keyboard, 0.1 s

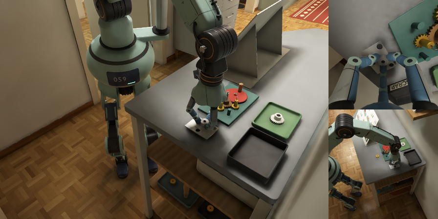R 116 487 509, 0 100 1, 97 1 -24, 18, tips 0 -17 146, 15 9 146, -15 8 146. Base. Camera 510, -1 65 76, 100 1 0

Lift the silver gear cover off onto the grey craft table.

> f1 x15 thumb 0 -2 1 index 3 1 3 middle -3 1 2
